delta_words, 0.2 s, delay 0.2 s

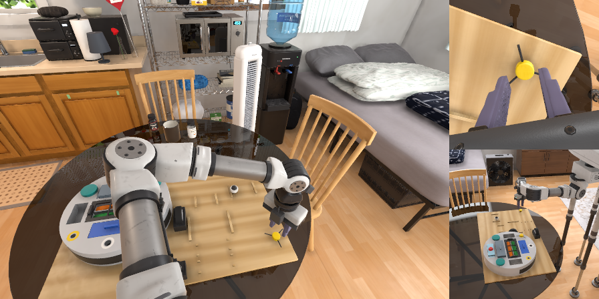R 167 584 360, 1 100 0, 70 -1 -72, 34. Base. Camera 656, 0 61 79, 100 0 0

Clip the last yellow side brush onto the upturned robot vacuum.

R down 34 away 1 B500500500
